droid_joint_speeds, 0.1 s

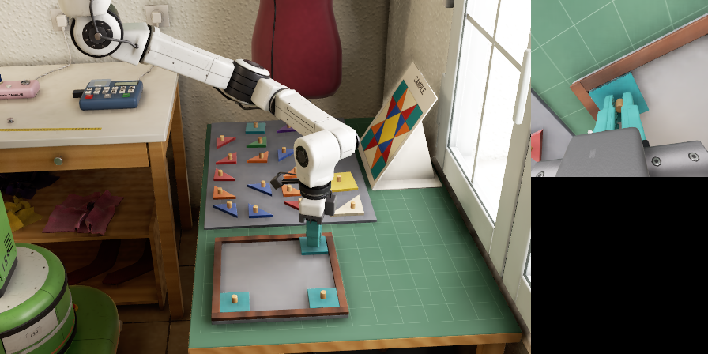R joints -13 63 86 74 -63 -86 -43, 797 -258 772, 0 1 -100, -29 -96 0, 10. Torso joints 400. Base. Camera 653 -1467 1652, 3 86 -51, 100 -5 -3

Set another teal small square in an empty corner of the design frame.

[0.00, 0.00, 0.00, -0.01, 0.00, 0.01, 0.02, 0.99, 0.000, 0.000, 0.000, 0.00]
